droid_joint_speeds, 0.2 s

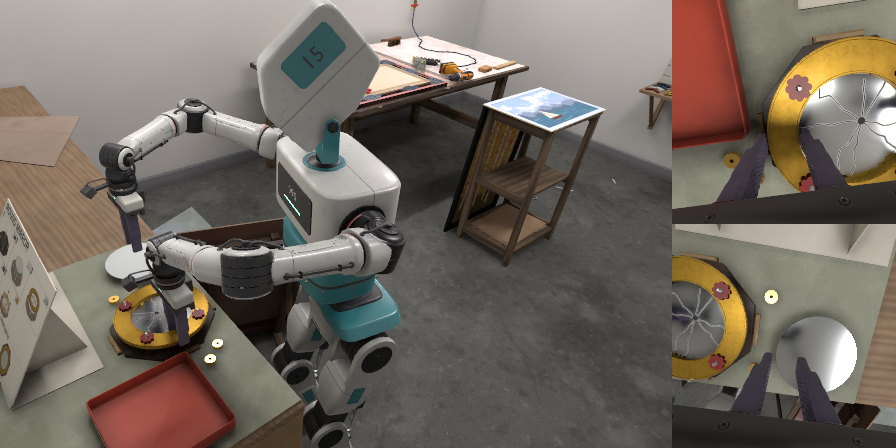R joints 102 46 -99 92 -82 89 31, 501 -253 150, 0 0 -100, 25 -97 0, 34. L joints 104 12 -116 91 104 -68 87, 451 27 59, 0 0 -100, 25 -97 0, 46. Torso joints 380. Base. Camera 533 903 969, -41 -72 -56, -89 45 7

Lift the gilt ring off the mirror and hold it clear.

[0.00, 0.00, 0.00, 0.00, 0.00, 0.00, 0.00, 0.74, 0.00, 0.02, 0.00, 0.01, -0.01, 0.00, -0.01, 0.74, 0.000, 0.000, 0.000, 0.00]
